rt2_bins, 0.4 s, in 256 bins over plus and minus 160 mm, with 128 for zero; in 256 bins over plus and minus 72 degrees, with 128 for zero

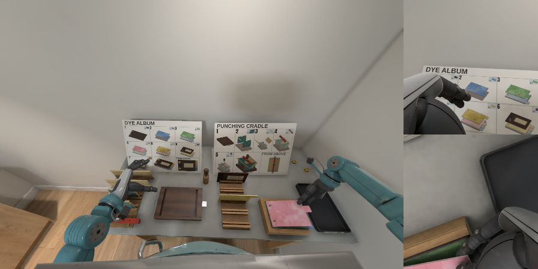R 287 -441 81, -44 80 -41, -1 -46 -89, 2, tips 15 37 124, 24 53 126, 6 54 126. L 360 191 230, 49 -60 -63, -87 -39 -31, 96, tips 15 12 123, 21 -106 124, 4 -106 125. Base. Camera 101 -3 715, 70 -2 -72, -3 -100 0

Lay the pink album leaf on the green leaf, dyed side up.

0 127 114 127 120 131 129 200 128 123 128 128 136 128 128 136 127 128 128 128 128 128 128 0 128 128 128 128 128 128 128 128 128 128 128 128
